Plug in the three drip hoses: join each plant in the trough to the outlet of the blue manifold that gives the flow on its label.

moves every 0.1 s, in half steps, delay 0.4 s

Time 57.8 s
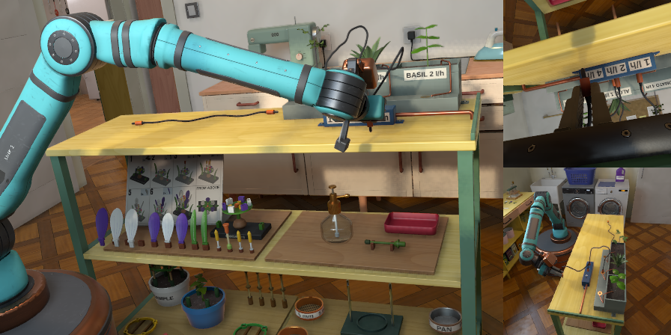C518 R554588567538545581410499543012

R603454612496514500500
R603456609494514501500
R599462606496514500500
R591474599496512500500
R577490588497510499500
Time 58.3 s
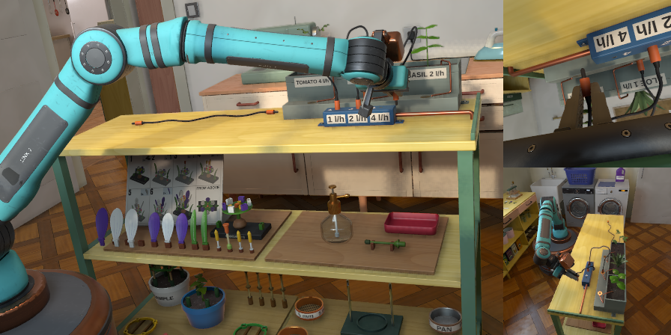C518 R575579589545549575414499551012

R560508570498508501500
R542518553500506500500
R526518533
R514512519
R507506510
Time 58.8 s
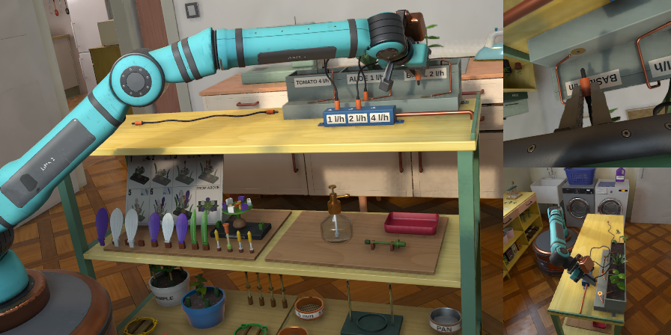C518 R594574609549553569419500558012

hold
hold
hold
hold
hold
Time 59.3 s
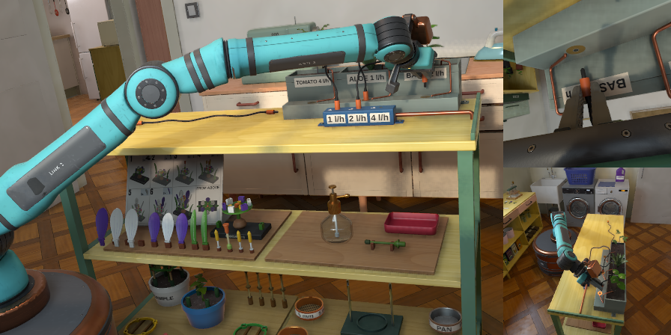C518 R599578616551553568420500560012

hold
R496496495
hold
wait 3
R494502495
R493510490
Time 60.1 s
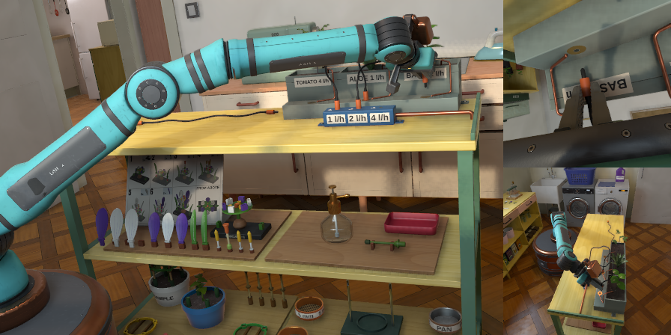C518 R599578615551553568420500560012

R490520487
R490526487
R493530490
R496526495
R499520498498500501500
R500512500
R497506500
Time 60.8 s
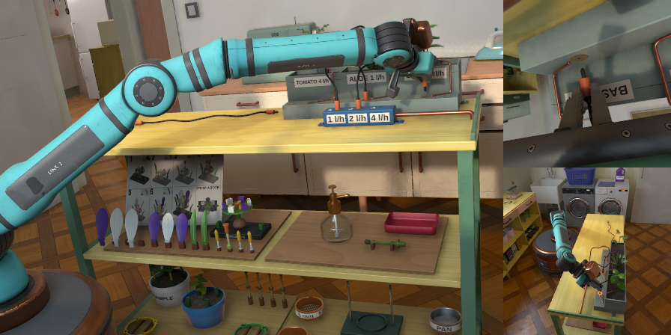C518 R598581614551553568420500560012

R499506498498500501500
hold
hold
hold
R498510501498500501500
R498516501497500502500
